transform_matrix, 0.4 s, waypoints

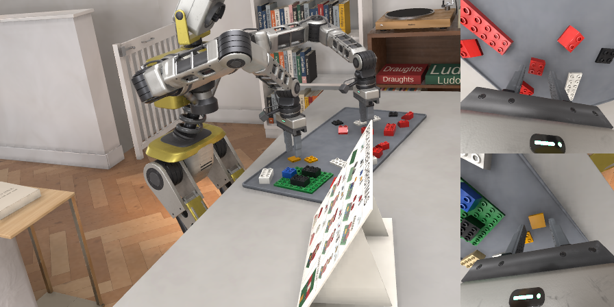R 319 80 39, 0 0 -100, -89 46 0, 46. L 432 364 53, 0 0 -100, -75 66 0, 46. Base. Camera 1234 -1235 717, -62 69 -38, 77 62 -13
right matrix: -0.459 -0.888 0.004 0.319 -0.888 0.459 0.004 0.080 -0.005 -0.002 -1.000 0.039; gripper: 0.046
left matrix: -0.661 -0.750 0.003 0.432 -0.750 0.661 -0.001 0.364 -0.002 -0.003 -1.000 0.053; gripper: 0.046
base: 0.000 0.000 0.000

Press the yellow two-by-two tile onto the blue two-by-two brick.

right matrix: -0.460 -0.888 0.004 0.319 -0.888 0.460 0.005 0.080 -0.006 -0.001 -1.000 0.019
